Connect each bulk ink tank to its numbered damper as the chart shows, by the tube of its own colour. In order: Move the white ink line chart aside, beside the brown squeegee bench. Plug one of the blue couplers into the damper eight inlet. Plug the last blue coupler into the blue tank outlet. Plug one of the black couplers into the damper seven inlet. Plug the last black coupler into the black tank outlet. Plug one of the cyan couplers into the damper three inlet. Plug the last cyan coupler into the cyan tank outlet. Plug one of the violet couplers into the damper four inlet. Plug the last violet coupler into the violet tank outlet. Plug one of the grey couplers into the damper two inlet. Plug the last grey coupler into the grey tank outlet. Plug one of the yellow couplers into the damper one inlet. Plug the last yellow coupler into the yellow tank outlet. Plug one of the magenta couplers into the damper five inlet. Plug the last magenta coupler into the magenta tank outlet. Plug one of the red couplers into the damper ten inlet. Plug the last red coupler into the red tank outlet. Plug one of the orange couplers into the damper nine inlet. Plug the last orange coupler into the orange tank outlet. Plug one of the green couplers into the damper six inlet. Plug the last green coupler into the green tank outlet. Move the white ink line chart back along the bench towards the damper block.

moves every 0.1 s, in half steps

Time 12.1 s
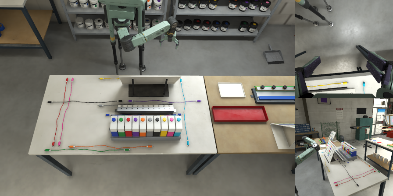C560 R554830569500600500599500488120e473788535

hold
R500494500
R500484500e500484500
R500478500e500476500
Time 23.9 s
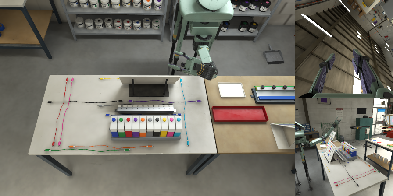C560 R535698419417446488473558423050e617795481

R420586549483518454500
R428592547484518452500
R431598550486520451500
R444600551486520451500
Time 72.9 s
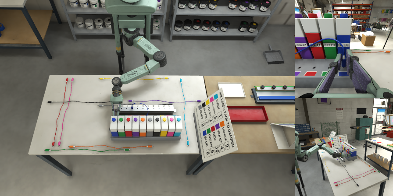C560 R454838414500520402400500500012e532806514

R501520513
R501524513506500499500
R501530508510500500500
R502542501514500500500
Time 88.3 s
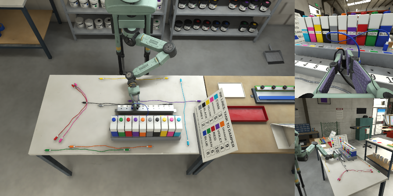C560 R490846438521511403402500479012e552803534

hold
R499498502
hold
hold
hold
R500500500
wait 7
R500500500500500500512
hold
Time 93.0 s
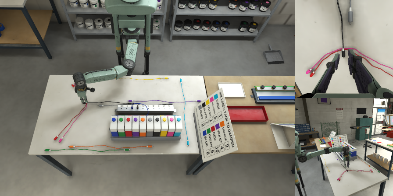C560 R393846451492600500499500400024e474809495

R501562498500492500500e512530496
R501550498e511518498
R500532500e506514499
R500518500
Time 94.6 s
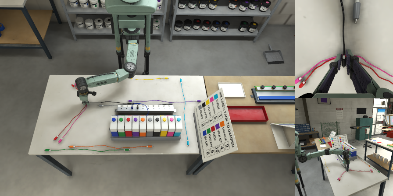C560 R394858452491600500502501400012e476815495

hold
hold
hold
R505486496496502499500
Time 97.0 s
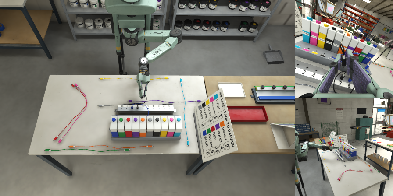C560 R504818444500521402406467493012e566801568

R596504436499508463500
R577516417498508464500
R558528406499506467500
R542544405499504473500
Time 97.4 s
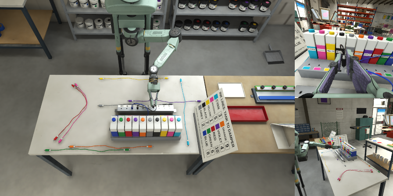C560 R520822425500520402400493499012e564797565

R527552416501504481500
R514548439501502488500
R502536465
R497520483
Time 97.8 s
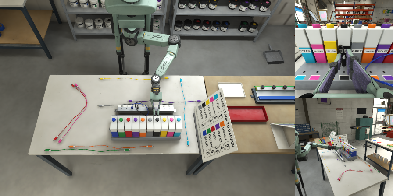C560 R523832414500521402400500500012e562803555

hold
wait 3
R498500499
hold
R498500499
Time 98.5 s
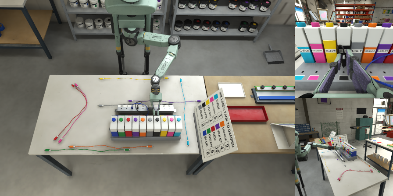C560 R523832414500521402400500500012e562804554

hold
hold
hold
R500512500
R498524499
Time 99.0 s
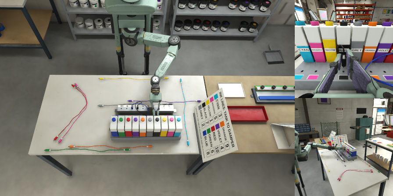C560 R522833414500521402400500500012e562805553

R498526499
R500520500
R502514501
R500514500
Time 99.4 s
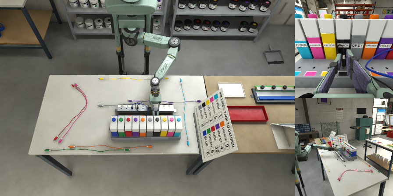C560 R522838414500521402400500500012e563809553

R500512500
R500514500
R498514499
hold
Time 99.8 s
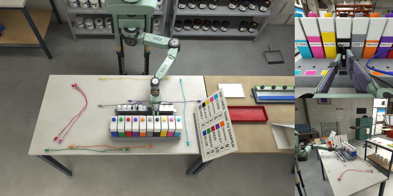C560 R523838414500520402400500500012e563811553

hold
R500514507
R500518514504500501500
R500522514507500500500
R500528507509500501500
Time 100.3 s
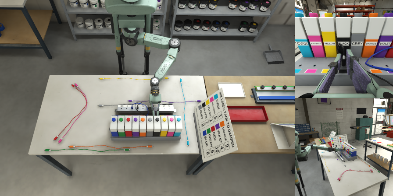C560 R522839415500519402400501500012e564812554

R500542500513500502500
R501554496516500501500
R500548497
R500544497
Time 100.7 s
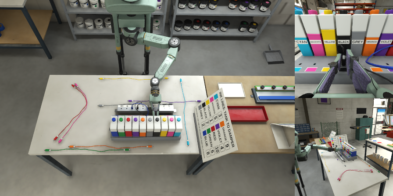C560 R523840415500521402400501500012e563811553

R498528499506500502500
R499510502503500502500
R499500502502500501500
R499494502
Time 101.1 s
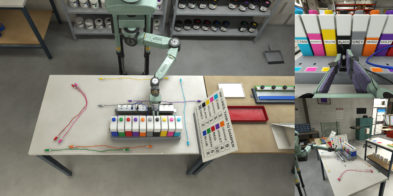C560 R523840415500521402400500500012e563811554

R499492502500502500500
hold
hold
R499498502500500500500
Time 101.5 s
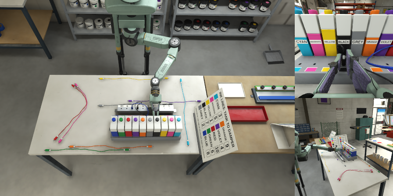C560 R523840415500521402400500500012e563810554

hold
hold
hold
R500500500
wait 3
R500500500500500500511
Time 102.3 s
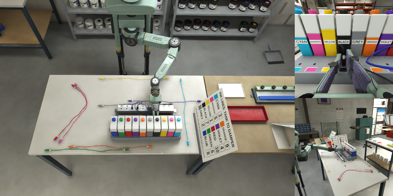C560 R523840415500521402400500500012e563810554

hold
hold
R500500500
hold
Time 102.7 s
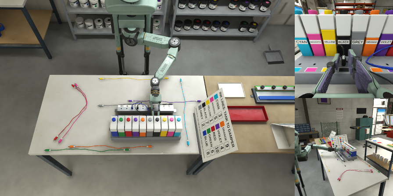C560 R523840415500521402400500500023e563810554

R500494510500500503500
R502486526500498507500
R505478542503494524500
R510474556511488547500
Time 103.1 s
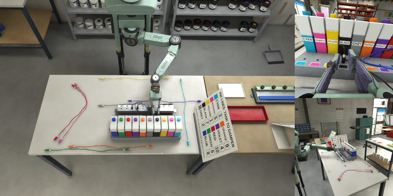C560 R523836422500523403401487497023e565809559

R517474556518480569500
R521472551521474585500
R522472545523468592500
R526472543524462595500
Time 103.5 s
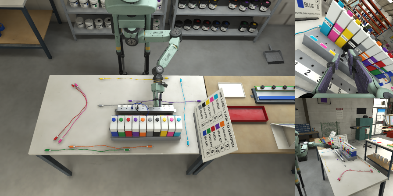C560 R528830433500539408431434472023e566802570

R527472541525456593500
R529476542525452593500
R529478542525448590500
R531482543524444585500
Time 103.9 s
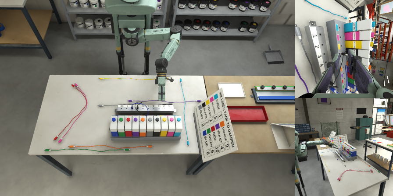C560 R534825442501555417501417445023e567800576

R532486545523442582500e500496517
R534490546523438582500e499490519
R537494545524432578500e497484515
R536498547525428576500e497484515
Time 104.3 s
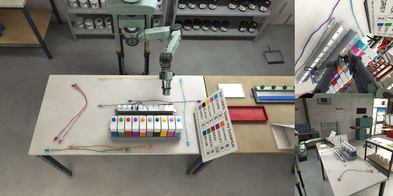C560 R541823452501569428571448451023e567799581

R537502545524426570500e495480514
R537506545523424568500e494476513
R537510545524422563500e494478515
R537510545524416560500e491470513
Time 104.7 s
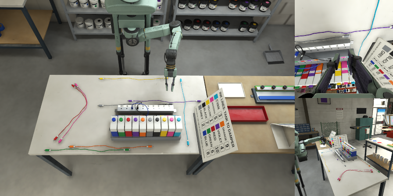C560 R549824462501581442600498499023e566795584

R534510546523414555500e489468512
R536508547524410553500e488464511
R537510545524410549500e496490502
R537510545522408545500e500498497
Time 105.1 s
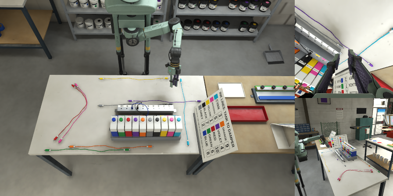C560 R557826472501591458572528563023e564789586

R537510545523404540500e502506497
R536508547524404536500e499496494
R534510546523402530500e502504494
R537510545523400526500e499496494
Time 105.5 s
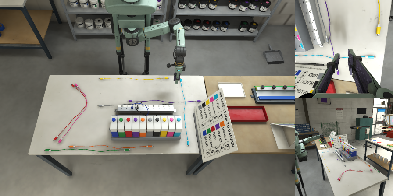C560 R565828483501597475503525597023e564790586

R537510545524400522500e492480497
R536510547523400516500e496490495
R534510546524400512500e497496493
R535514544523396509500e493484493
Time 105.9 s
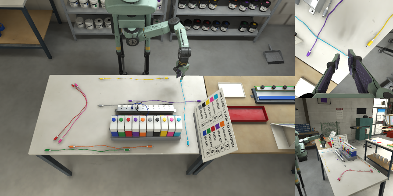C560 R573830493501600493433506574023e563788585

R535520541522402503500
R530526538520410499500
R521530529514430498500
R515528518510456497500
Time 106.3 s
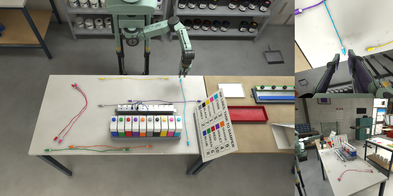C560 R578836500501600507403500524023e562785584

R506518509507480497500
hold
R500502500
hold
hold
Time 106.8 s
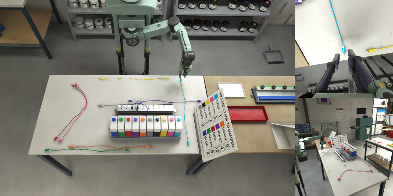C560 R579838501502600509402500519023e562785584

R500504500500498500500
R501522498500490500500
R504542498500482500500
R506562495500476500500e506514499
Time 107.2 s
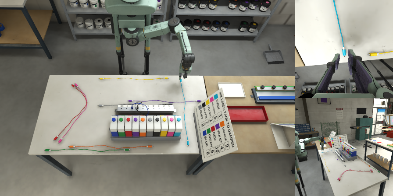C560 R579844500501600509400500510023e563787583

R505550496497482500500e498492499
R501524498498492499500e494486501
hold
R500500500500500500500
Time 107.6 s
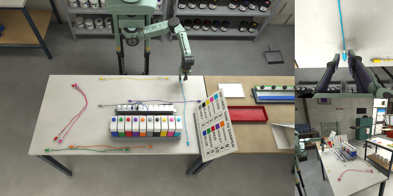C560 R580849500501600509400500503023e563786583

hold
R500500500500502500500
R496508499500512500500
R491518499499522502500
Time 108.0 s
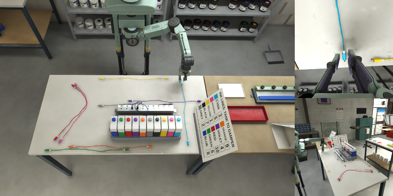C560 R579851500501600509400500509023e563787583

R493530500499520502500
R497538500500510500500
R500532500
R500520500
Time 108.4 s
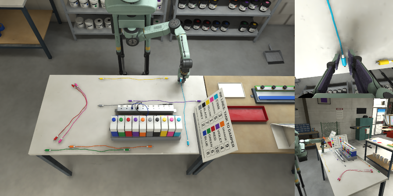C560 R579857500501600508401500516023e564791584

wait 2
R500500500
hold
R500500500500502500476
hold
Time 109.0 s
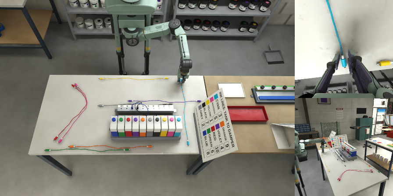C560 R579858500501600508401500517023e564791584

hold
hold
hold
hold
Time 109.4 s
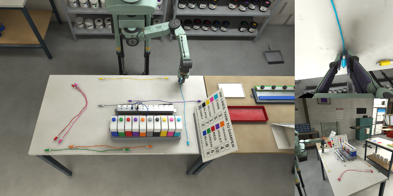C560 R579858500501600508401500517013e564791584

hold
hold
hold
hold
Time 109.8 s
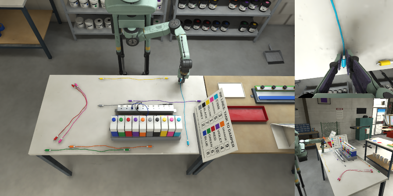C560 R579858500501600508401500517012e564791584

R498484496499506502500e496488499
R494468491494518501500
R489452488488546499500
R488444486485572497500
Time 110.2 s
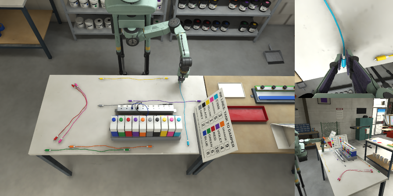C560 R577852498502600504406501534012e564789585

R485446482482590495500e501504530
R483456479480602491500e502510536
R478466475479606485500e504518532
R473470472480606479500e507526529
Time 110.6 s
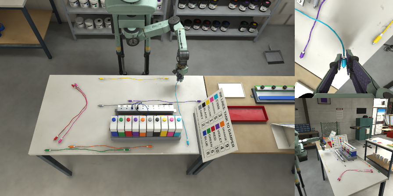C560 R573842494506599486453515587012e564791592

R470474469481606472500e507528522
R466478469481606467500e507530522
R464482468482602463500e506530516
R465484466484602457500e506530512
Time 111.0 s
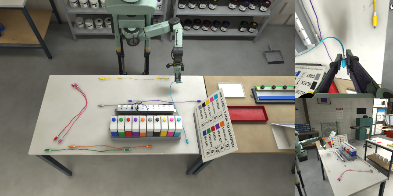C560 R566837487510593465533530590012e566797596

R465488466486598451500e505526513
R464488465486598446500e506530509
R464488465485596441500e503524510
R464488465486592436500e503522510
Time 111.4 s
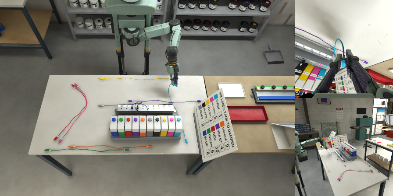C560 R559834479514584447591510540012e567803598

R462488466488588430500e501514508
R462488466489582429500e501510506
R464490465489578424500e500504503
R464490465491576418500e500498500
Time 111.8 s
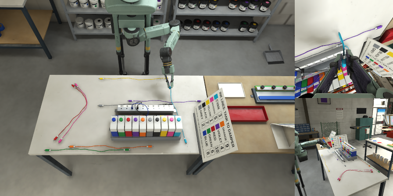C560 R550831472517570430589459481012e567805599

R464490468491570415500e497488500
R465490466492566414500
R466492464493562409500
R466494462492560404500e496474485
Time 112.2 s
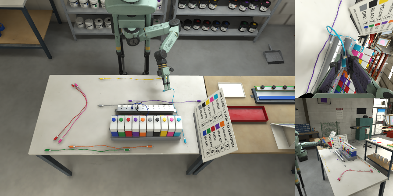C560 R543829464519553417528416453012e566801598

R466496462493552402500
R468498463494546401500
R470500459493542398500
R473502459495536396500
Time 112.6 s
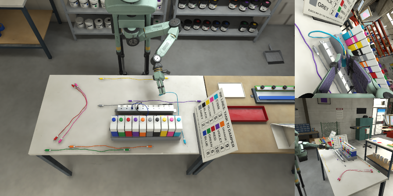C560 R536829455520534408446425461012e566796591

R473506459495530396500
R477510457493524398500
R481522450495516413500
R485532448497510434500
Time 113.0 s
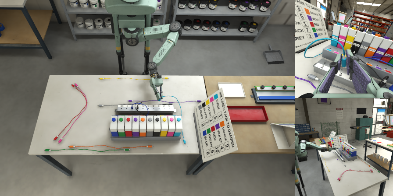C560 R531832446520515403404482477012e565793577

R492534455498506462500
R500530468499502484500
R501518484501500496500
hold
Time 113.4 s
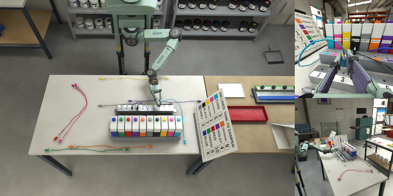C560 R530838438520510403402500480012e564797567

R500500500
hold
hold
hold
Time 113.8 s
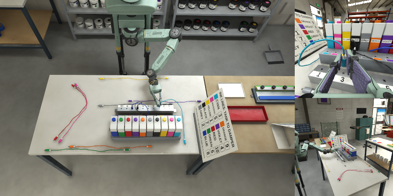C560 R530838438520511403402500480012e564797567

hold
R502498501
hold
hold
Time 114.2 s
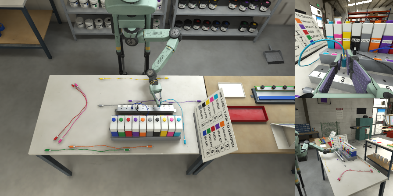C560 R530838438520511403402500479012e564797567

hold
hold
R500514500
R502524501
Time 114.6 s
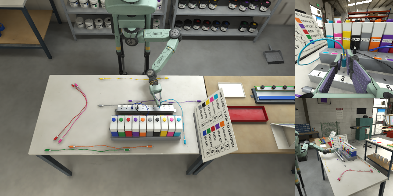C560 R530840438520511403402500480012e565798567

R502526501
R500518500e502510497
R500516500e501508496
R500518500e502510497
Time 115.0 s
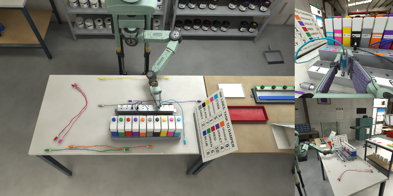C560 R530844438520510403402500480012e565801566

R500524500502500501500
R502532501506500502500
R501542498510500502500
R501550498512500504500
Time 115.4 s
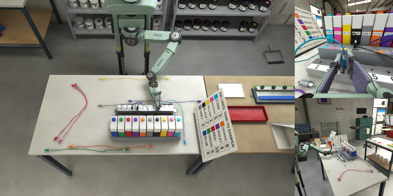C560 R530846438520510403402500480012e565803565

R501544498512500504500
R503540500512500504500
R503526500509500501500
R502510501504500501500
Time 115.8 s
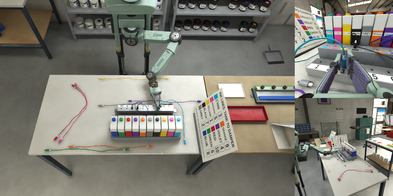C560 R530846438520510403402499480012e566804565

R500500503503500500500
R500492503
hold
R500492503500500500500
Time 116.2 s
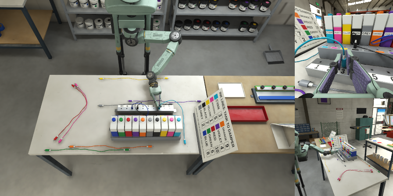C560 R530846438520511403402499480012e566803566

hold
R500492503498500499500
hold
hold
R499498502500500500500
hold
hold
hold
R500500500
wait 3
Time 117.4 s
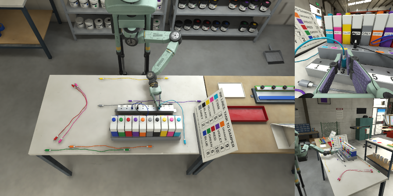C560 R530846438520511403402499480012e566803566

R500500500500500500511
hold
hold
hold
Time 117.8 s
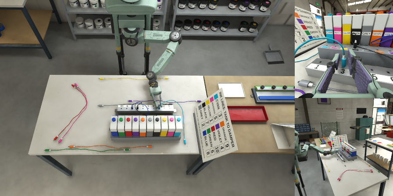C560 R530846438520511403402499480023e566803566

hold
R499496512500500503500
R495490528500498507500
R496486544501496527500
